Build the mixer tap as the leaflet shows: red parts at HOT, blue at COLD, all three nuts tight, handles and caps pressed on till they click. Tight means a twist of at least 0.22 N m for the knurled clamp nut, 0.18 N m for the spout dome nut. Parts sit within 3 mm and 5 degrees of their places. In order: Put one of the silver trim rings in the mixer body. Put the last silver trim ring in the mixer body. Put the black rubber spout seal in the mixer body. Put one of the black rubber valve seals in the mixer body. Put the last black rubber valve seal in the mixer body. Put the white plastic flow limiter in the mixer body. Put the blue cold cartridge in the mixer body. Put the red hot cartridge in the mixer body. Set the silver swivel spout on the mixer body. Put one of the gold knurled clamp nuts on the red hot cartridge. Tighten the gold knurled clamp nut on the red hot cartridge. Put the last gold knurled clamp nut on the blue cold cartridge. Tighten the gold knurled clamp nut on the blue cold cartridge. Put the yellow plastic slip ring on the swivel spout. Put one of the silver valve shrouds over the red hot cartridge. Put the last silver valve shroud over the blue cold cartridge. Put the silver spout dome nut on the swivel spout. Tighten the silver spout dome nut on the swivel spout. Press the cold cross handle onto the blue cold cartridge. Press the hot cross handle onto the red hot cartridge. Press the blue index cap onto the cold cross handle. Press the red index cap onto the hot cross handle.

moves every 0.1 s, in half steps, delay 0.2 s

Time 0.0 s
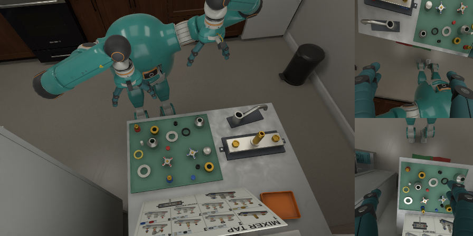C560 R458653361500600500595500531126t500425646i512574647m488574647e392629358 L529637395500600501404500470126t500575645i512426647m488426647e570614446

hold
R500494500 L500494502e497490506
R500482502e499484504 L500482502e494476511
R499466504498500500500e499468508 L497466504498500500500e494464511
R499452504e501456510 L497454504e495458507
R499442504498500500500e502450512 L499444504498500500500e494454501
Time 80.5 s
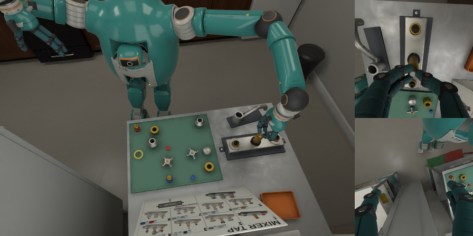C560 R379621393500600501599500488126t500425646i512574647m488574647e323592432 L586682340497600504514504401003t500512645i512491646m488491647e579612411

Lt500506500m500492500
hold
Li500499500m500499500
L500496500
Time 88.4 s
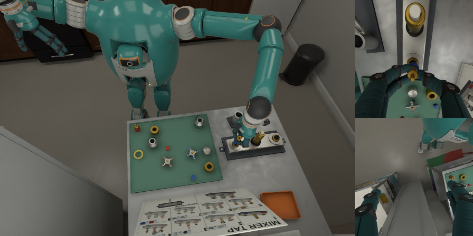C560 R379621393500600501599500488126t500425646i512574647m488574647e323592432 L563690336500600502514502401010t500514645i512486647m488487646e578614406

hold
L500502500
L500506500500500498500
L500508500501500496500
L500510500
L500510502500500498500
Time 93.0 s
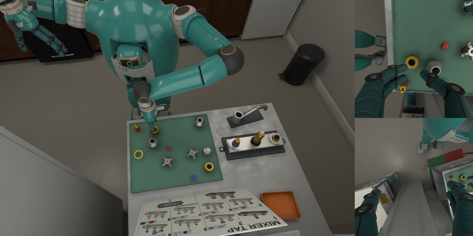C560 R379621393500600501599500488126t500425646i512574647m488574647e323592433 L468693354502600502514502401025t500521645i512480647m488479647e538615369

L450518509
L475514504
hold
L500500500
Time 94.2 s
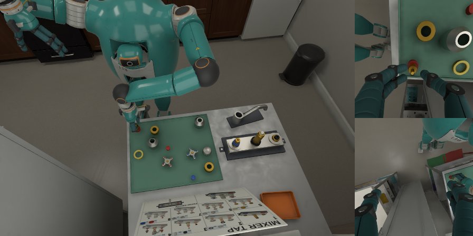C560 R379621393500600501599500488126t500425646i512574647m488574647e323592432 L450702358500600500514500401025t500521645i512480647m488479647e521622363

hold
L500504500
hold
L500500500
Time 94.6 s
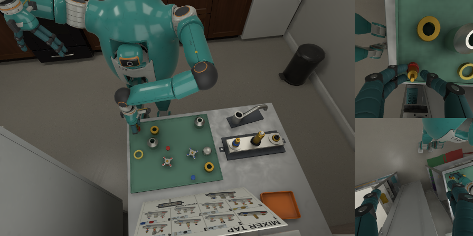C560 R379621393500600501599500488126t500425646i512574647m488574647e323592432 L450708358500600500514500401025t500521645i512480647m488479647e520625363

Lt500496500i500505500m500504500
Lt500495500m500505500
Lt500495500i500505500m500505500
Lt500495500i500506500m500505500
Lt500495500i500506500m500505500
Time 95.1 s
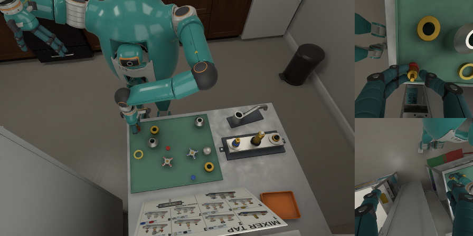C560 R379621393500600501599500488126t500425646i512574647m488574647e323592432 L450708358500600500514500401018t500518645i512483647m488483647e520625363

Lt500495500i500503500m500505500
Lt500498499i500502499m500501499
Lt500495497i500505497m500503498
Lt500493496i500507496m500505497
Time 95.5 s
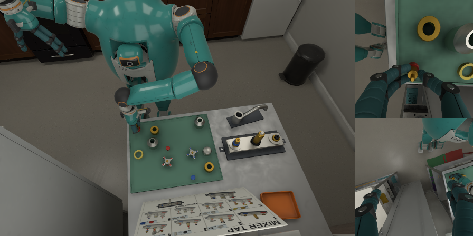C560 R379621393500600501599500488126t500425646i512574647m488574647e323592432 L450708358500600500514500401012t500515646i512486648m488486647e520625363

Lt500494498i500506498
L500498500m500504499
L500492500
L502484500
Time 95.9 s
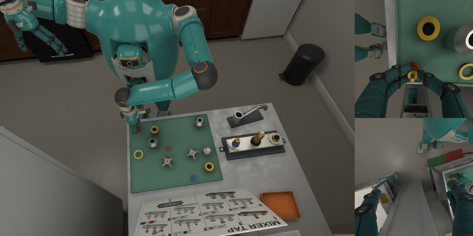C560 R379621393500600501599500488126t500425646i512574647m488574647e323592432 L450708358500600500514500401011t500515645i512487646m488486646e520625363

L516472498
L537464497
L566462493
L586464492t500493497i500506498m500505498e584468531
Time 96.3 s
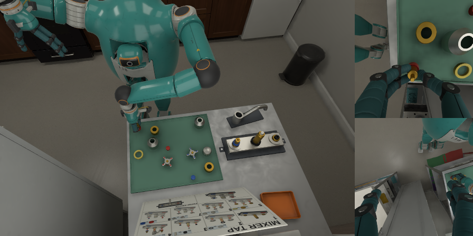C560 R379621393500600501599500488126t500425646i512574647m488574647e323592432 L452703358500600500514500401011t500514646i512486647m488486646e522623363

L598468492t500492496i500507497e593470540
L602472491m500506498e594476548
L602476491t500492497e587482551
L602476491500500500500e586482559
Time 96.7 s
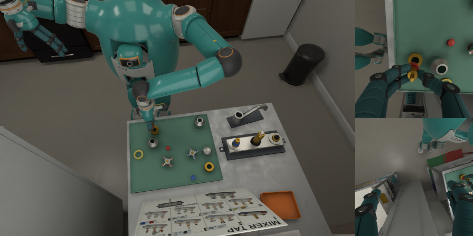C560 R379621393500600501599500488126t500425646i512574647m488574647e323592432 L471696356500600500514500401010t500514645i512487647m488486646e539616369

L602478493e580488562
L602476491e573484567
L603480489e565486568
L603478489500500500500e558488571
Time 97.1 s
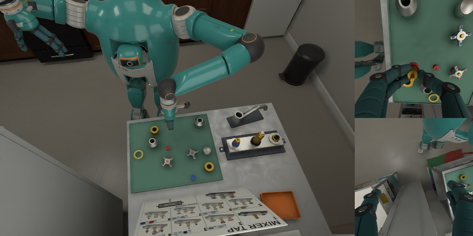C560 R379621393500600501599500488126t500425646i512574647m488574647e323592432 L493691354500600500514500401010t500514645i512487647m488487646e558613382

L603476489
L603478489
L602480491
L603478489
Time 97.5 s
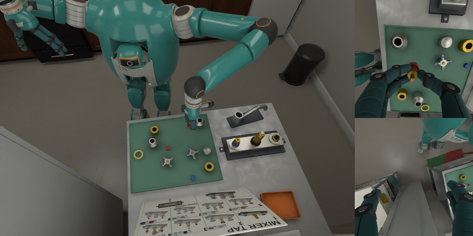C560 R379621393500600501599500488126t500425646i512574647m488574647e323592433 L516686352500600500514500401010t500514645i512487647m488487646e571610397

L603478489
L605478489
L603478489498500500500
L605478487
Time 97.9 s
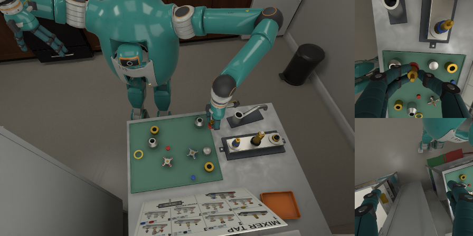C560 R379621393500600501599500488126t500425646i512574647m488574647e323592433 L539681350500600500514500401010t500514645i512487647m488487646e578609410

L605478489
L605478489
L605478489
L605478489
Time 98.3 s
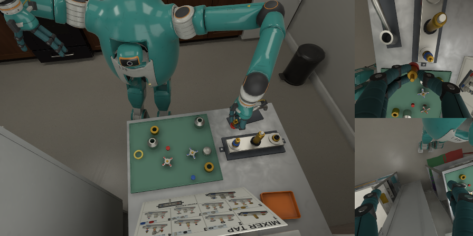C560 R379621393500600501599500488126t500425646i512574647m488574647e323592433 L561676348499600500514500401010t500514645i512487647m488487646e581609419

L607482489498500498500
L603494489
L597522488
L588550491500500498500
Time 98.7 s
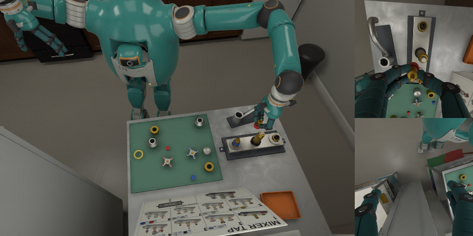C560 R379621393500600501599500488126t500425646i512574647m488574647e323592433 L584672346499600500514500401010t500514645i512487647m488487646e582609421

L582564492e494512469
L574562491e491516464
L554550492498500498500
L533542499
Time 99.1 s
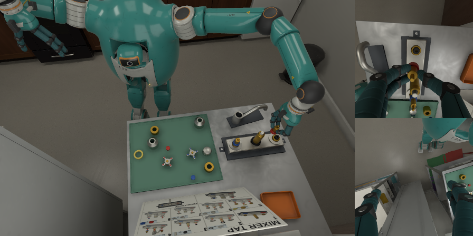C560 R379621393500600501599500488126t500425646i512574647m488574647e323592433 L603683344499600500514500401010t500514645i512487647m488487646e581612415

L516518498
L504508501
hold
hold
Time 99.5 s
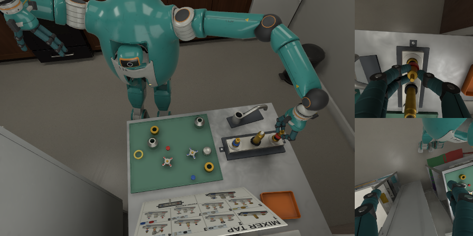C560 R379621393500600500599500488126t500425646i512574647m488574647e323592432 L609690343500600500514500401010t500514645i512487647m488487646e580615410

hold
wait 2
L500504500502500500500
L500508500504500501500
L500510502504500501500
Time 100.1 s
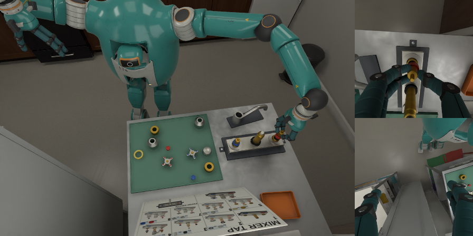C560 R379621393500600501599500488126t500425646i512574647m488574647e323592432 L609690343500600500514500401010t500514645i512487647m488487646e580615410

L502510502504500501500
L500510500
L500508500
L500508500
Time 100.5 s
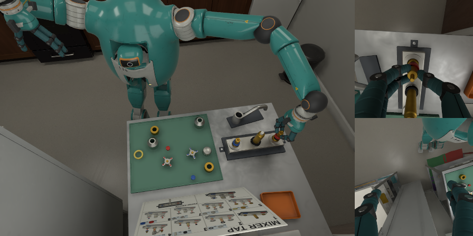C560 R379621393500600501599500488126t500425646i512574647m488574647e323592432 L609692343500600503514503401010t500514645i512487647m488487646e579616409

L500508500
L500510500
L502508500
L500506500
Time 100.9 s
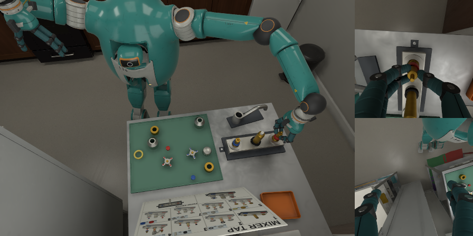C560 R379621393500600501599500488126t500425646i512574647m488574647e323592432 L609694343500600503514503401010t500514645i512487647m488487646e579617408

hold
hold
hold
hold
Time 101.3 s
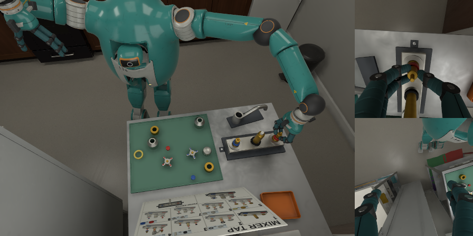C560 R379621393500600501599500488126t500425646i512574647m488574647e323592432 L609695343500600503514503401011t500514645i512486647m488486646e579618408

Lt500494498i500505499m500504499
Lt500498499i500502499m500501499
Lt500501500i500499500m500499500
Lt500502500i500498500m500498500
Lt500503500i500497500m500497500
Lt500504500i500496500m500495500
Lt500512500i500487500m500488500
Lt500515500i500484500m500485500
Lt500513500i500487500
hold
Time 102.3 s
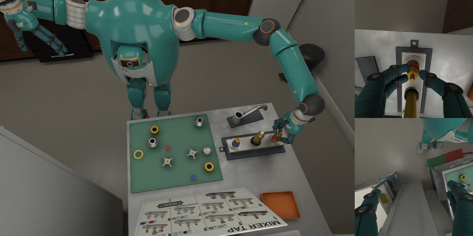C560 R379621393500600501599500488126t500425646i512574647m488574647e323592432 L609695343500600503514503401022t500520645i512481647m488481646e579618408

hold
hold
L500496502
L491480509500508500500
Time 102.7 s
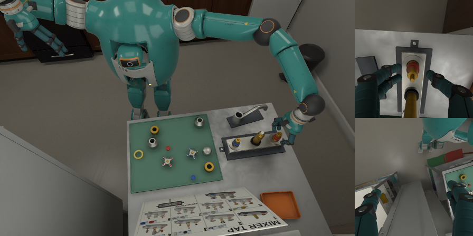C560 R379621393500600501599500488126t500425646i512574647m488574647e323592432 L609695343500600503514503401047t500533645i512468647m488469646e579618408

L477464517500522500500
L455456534500548500500
L434460549498570500500
L423474557498582502500
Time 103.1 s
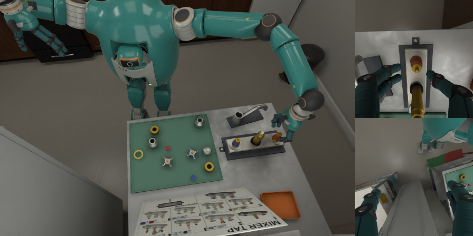C560 R379621393500600501599500488126t500425646i512574647m488574647e323592432 L605690346500600503502503400048t500533645i512468647m488468646e580615411

L416490561500586502500
L416510561500586502500
L418524561500584502500
L423532557502580502500
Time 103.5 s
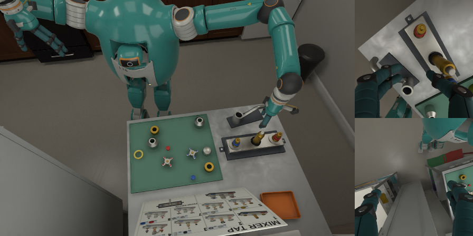C560 R379621393500600501599500488126t500425646i512574647m488574647e323592432 L589685358502600502444502417048t500533645i512468647m488468646e584609428

L430534552501576504500
L446534539499558504500
L468528524500534502500
L484516512500516502500
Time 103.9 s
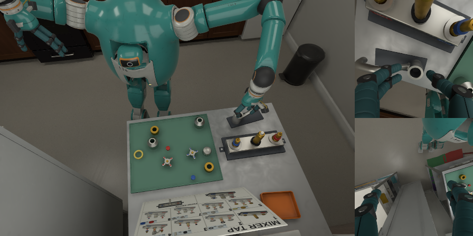C560 R379621393500600501599500488126t500425646i512574647m488574647e323593432 L574692370501600501408501462048t500533645i512468647m488468646e584607437

L495506503
L500502500
hold
hold
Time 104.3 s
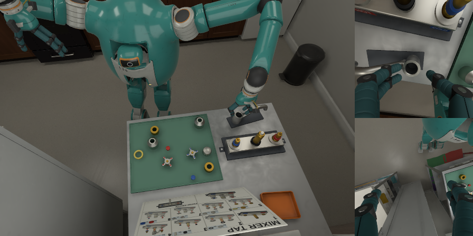C560 R379621393500600501599500488126t500425646i512574647m488574647e323592432 L571695372500600501404501472048t500533645i512468647m488468646e584607439

hold
L504512501500498498500
L508522503
L506526503
L500522500
L500518500
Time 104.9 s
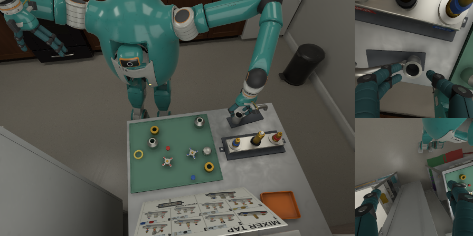C560 R379621393500600501599500488126t500425646i512574647m488574647e323592432 L572698372501600501404502471048t500533645i512468647m488468646e584607438

L500512500
L500506500
hold
hold
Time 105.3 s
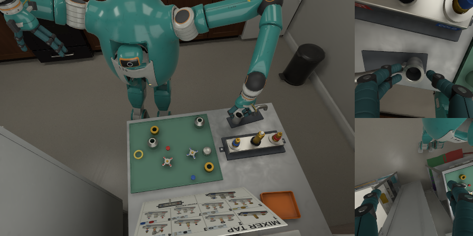C560 R379621393500600501599500488126t500425646i512574647m488574647e323592432 L572701372501600501404501471048t500533645i512468647m488468646e584608436

Lt500496500i500505500m500504500
Lt500488500i500512500m500512500
Lt500488500i500512500
Lt500498500i500501500m500501500
Lt500489496i500509497m500507498
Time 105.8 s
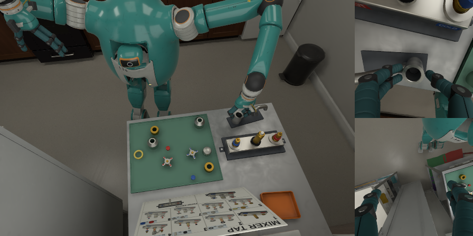C560 R379621393500600501599500488126t500425646i512574647m488574647e323592432 L572702372501600501404501471040t500529645i512472647m488472646e584608436

Lt500477490i500518493m500516494
L500500500t500469486i500526490m500524491
L500490500
L500478500t500470486i500527490m500524491
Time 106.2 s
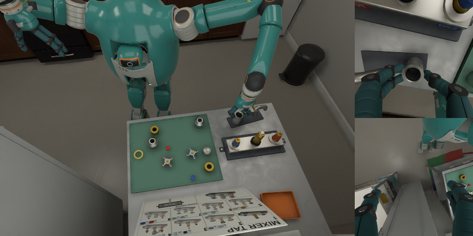C560 R379621393500600501599500488126t500425646i512574647m488574647e323593432 L572702372501600501404501471034t500526645i512474647m488475646e584608436

L500458500
L500446498500498498500
L504444488500488498500
L509448477500472498500
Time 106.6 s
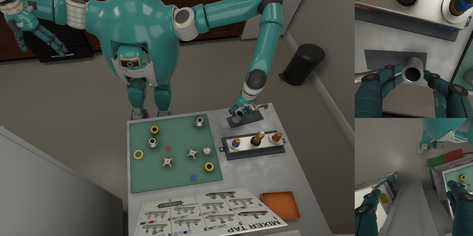C560 R379621393500600501599500488126t500425646i512574647m488574647e323592432 L572697372501600501404501471032t500524644i512474647m488475646e584607438

L518446460502448498500
L524444445503430496500
L527442439503422496500
L529440438503420496500
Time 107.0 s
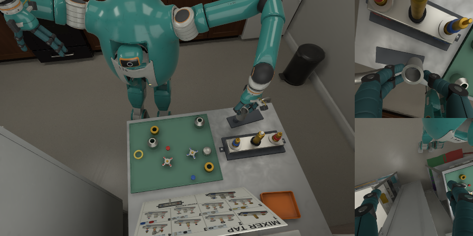C560 R379621393500600501599500488126t500425646i512574647m488574647e323592432 L574686367502600501413502451032t500524644i512474647m488475646e584606438

L530438436503420496500
L530440436503420496500
L530450434502420498500e482504431
L530466436502426498500e478500430
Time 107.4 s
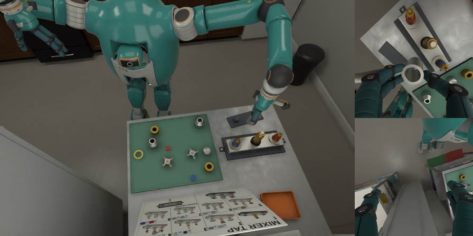C560 R379621393500600501599500488126t500425646i512574647m488574647e323592432 L580673354502600504455504411032t500524644i512474647m488475646e583608426

L521488451502446498500
L515514470502466498500
L508514487500484498500
L503504496
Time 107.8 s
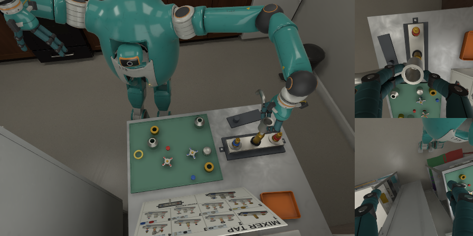C560 R379621393500600501599500488126t500425646i512574647m488574647e323592433 L585666341500600506506506400032t500524644i512474647m488475646e579609413

hold
hold
hold
hold
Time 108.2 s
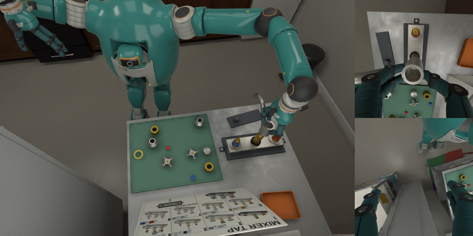C560 R379621393500600501599500488126t500425646i512574647m488574647e323592432 L586668340500600506513506401032t500524644i512474647m488475646e579610411

L500502500504500501500
L500506500506498501500
L500510500506496501500
L500510500506496501500
L498510500t500471488m500525491
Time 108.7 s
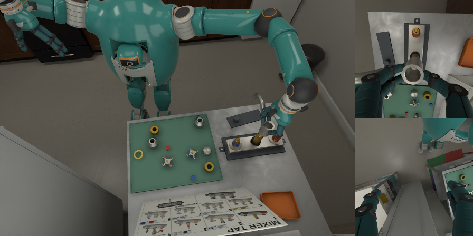C560 R379621393500600501599500488126t500425646i512574647m488574647e323592432 L586669340500600508514508401032t500524644i512474647m488475646e578610410

L498510502504498503500
L500510502
L500508500502498500500
L500508500
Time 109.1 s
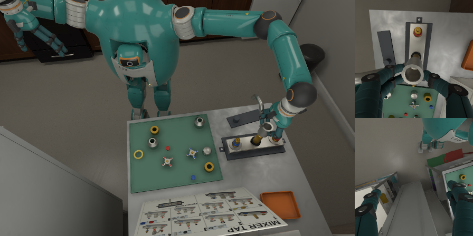C560 R379621393500600501599500488126t500425646i512574647m488574647e323592432 L586671340499599510516510402032t500524644i512474647m488475646e578611408

L500508500
L500510500
L500510500
L500510500
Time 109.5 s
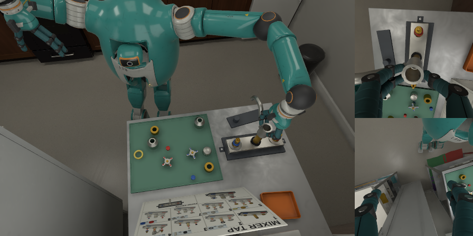C560 R379621393500600501599500488126t500425646i512574647m488574647e323592432 L586673340499599511517511402032t500524645i512474647m488476646e578612408

L498508500
L498508502
L500508502
hold
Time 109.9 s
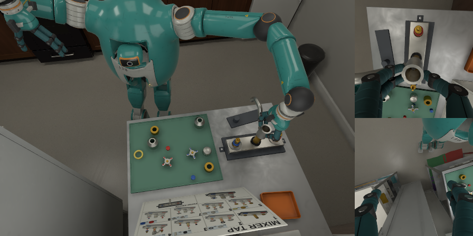C560 R379621393500600501599500488126t500425646i512574647m488574647e323592432 L586676340499599511516511402032t500524645i512474647m488476646e578612407

hold
hold
L500514500
L500532500
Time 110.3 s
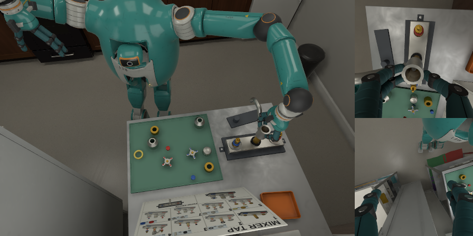C560 R379621393500600501599500488126t500425646i512574647m488574647e323592432 L586677340499599511516511402032t500524645i512474647m488476646e578613408

L500540500
L498538500
L498536500
L500532500
